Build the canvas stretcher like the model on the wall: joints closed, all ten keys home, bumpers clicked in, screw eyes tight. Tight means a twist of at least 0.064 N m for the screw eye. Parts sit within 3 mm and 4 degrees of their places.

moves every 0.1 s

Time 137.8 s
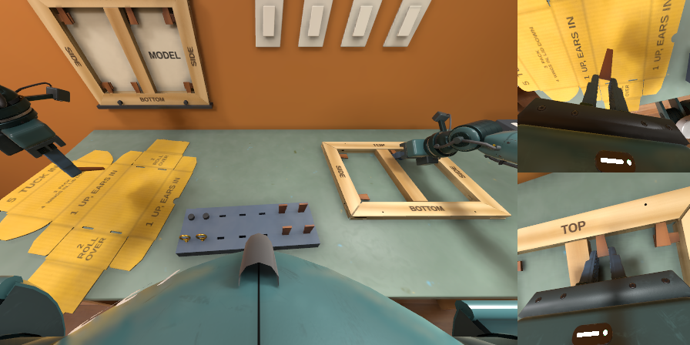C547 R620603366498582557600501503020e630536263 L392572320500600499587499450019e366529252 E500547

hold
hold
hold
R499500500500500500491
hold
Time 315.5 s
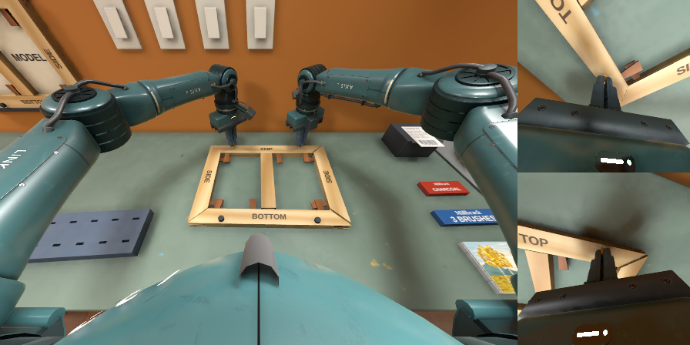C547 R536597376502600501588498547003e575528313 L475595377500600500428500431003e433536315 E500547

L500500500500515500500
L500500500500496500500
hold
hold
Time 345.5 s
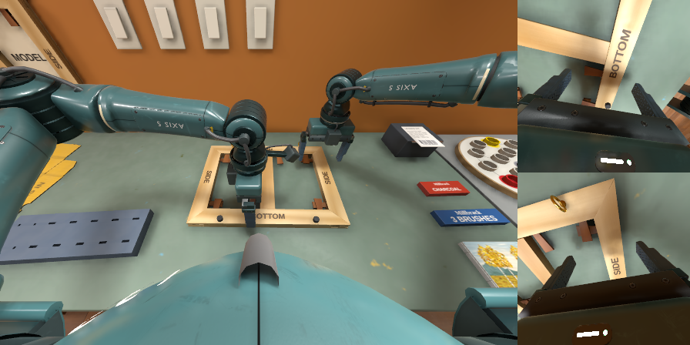C547 R547593353499600499600500499110e596517302 L494591313500600500499500400110e420529312 E500547

R501500520501500500500
R501500509
hold
hold
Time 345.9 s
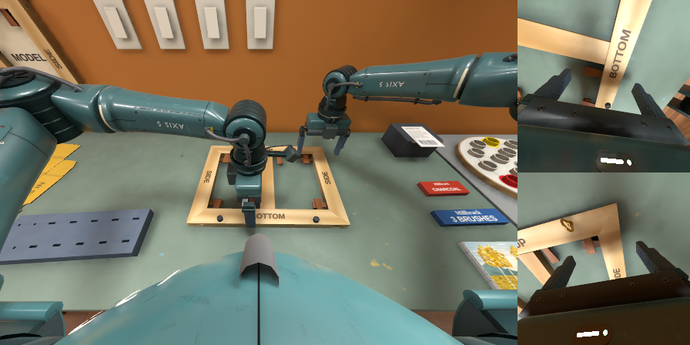C547 R547593360500600500600500499110e593518304 L494591313500600500499500400110e420529312 E500547

hold
hold
L500508500501500502500
L501516500501501505500
L501519500500501505500
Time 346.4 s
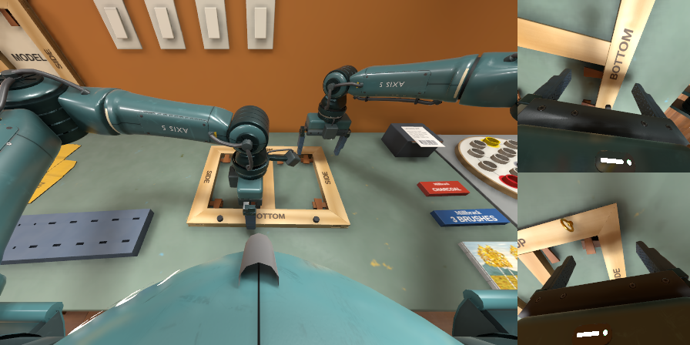C547 R547593360500600500600500499110e593518304 L494593313498600500499500400110e422530313 E500547

R500500500 L500518500500500503500
L499516500
L499514500
L500509500
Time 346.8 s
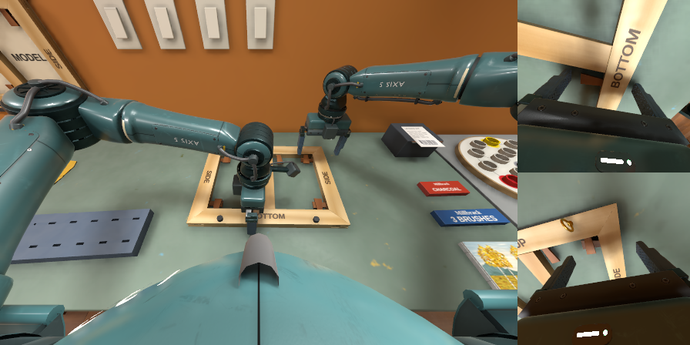C547 R547593360500600500600500499110e593518304 L494601313494600500499500400110e424533314 E500547

L500504500500500501500
hold
hold
hold
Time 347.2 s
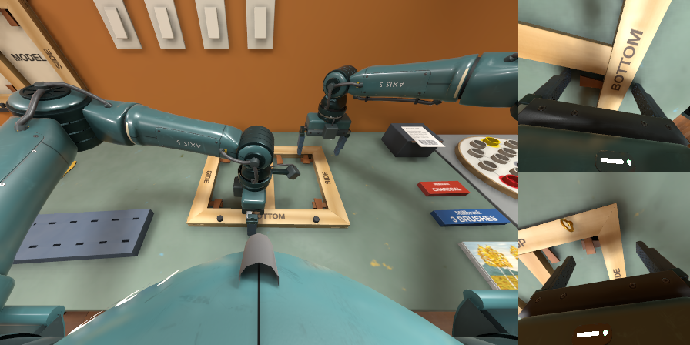C547 R547593360500600500600500499110e593518304 L494602313493600500499500400110e425534314 E500547

L500499500500500500463
hold
hold
hold
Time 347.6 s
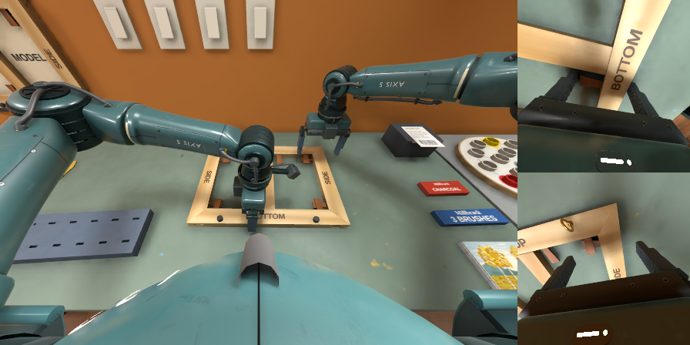C547 R547593360500600500600500499110e593518304 L494602313493600500499500400086e425534314 E500547

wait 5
L500500500500500500506
hold
hold
hold
hold
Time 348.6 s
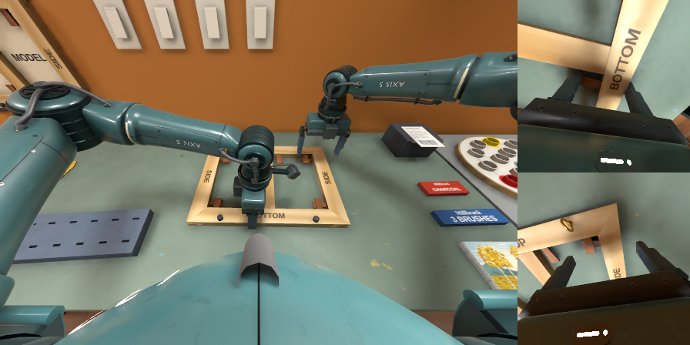C547 R547593360500600500600500499110e593518304 L494602313493600501498500400077e425534314 E500547

L500501500500500500514
hold
L500500500
hold
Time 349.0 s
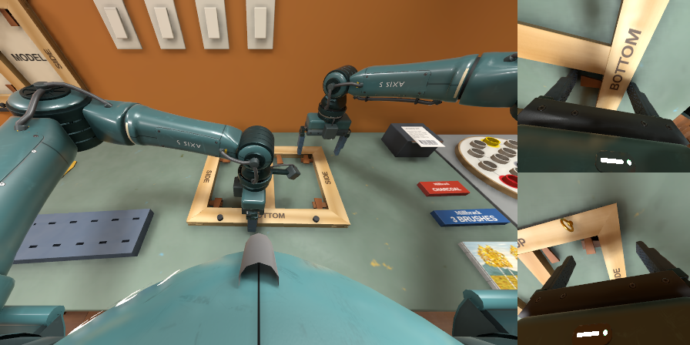C547 R547593360500600500600500499110e593518304 L494602313493600501498500400091e425534314 E500547

L500495500
L500487500
L500477500
L500469500
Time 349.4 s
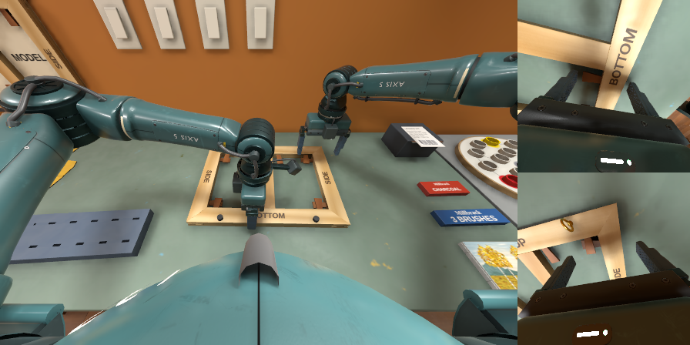C547 R547593360500600500600500499110e593518304 L494598313493600501498500400091e424531313 E500547

L499468500
L500473500
L500482500
L500492500
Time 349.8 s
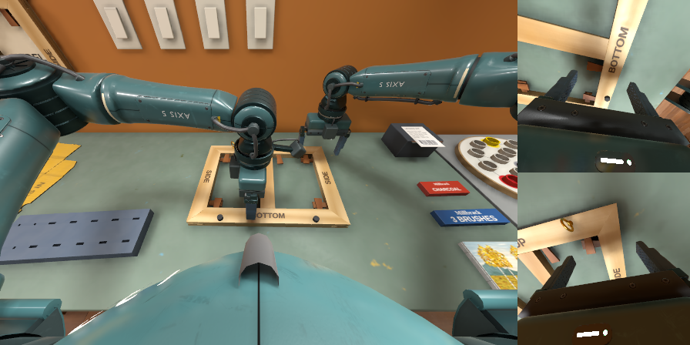C547 R547593360500600500600500499110e593518304 L494586313493600501498501400091e424526313 E500547

L500498500
hold
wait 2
R499507503
R499515506499500501500
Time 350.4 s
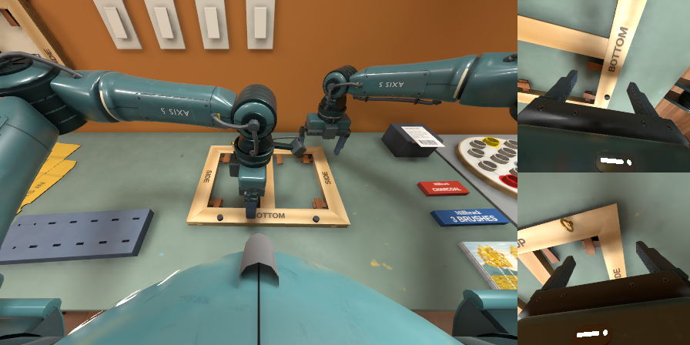C547 R547594361500600500600500499110e593519304 L494585313493600501498500400091e424525313 E500547

R499519506
R499518504
R499516502
R500514500
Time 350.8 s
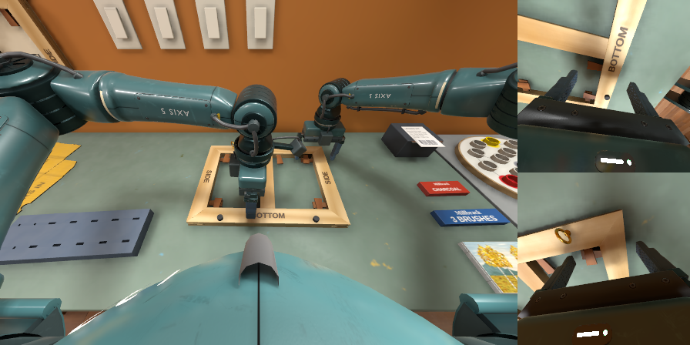C547 R547601363499600499600501499110e591523306 L494585313493600501498500400091e424525313 E500547

R500509500
hold
hold
hold
hold
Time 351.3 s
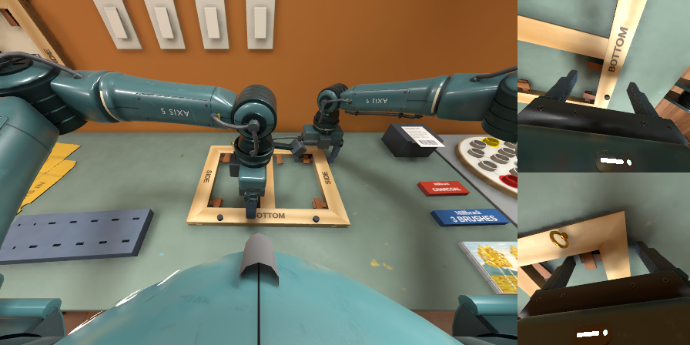C547 R547604363499600499600501499110e591524307 L494585313493600501498500400091e424525313 E500547

R500500500500500500463
hold
hold
hold
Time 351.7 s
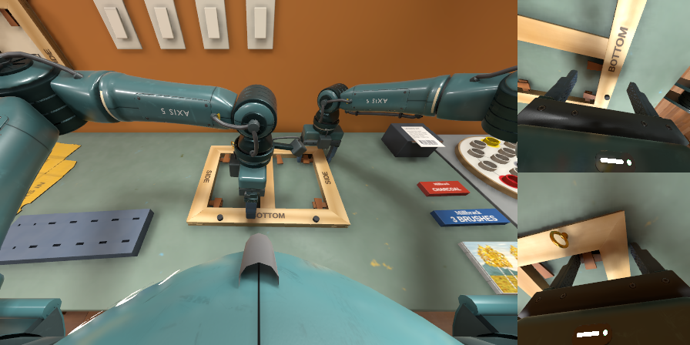C547 R547604363499600499600501499087e591524307 L494585313493600501498500400091e424525313 E500547

hold
hold
hold
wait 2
R500500500500501500507
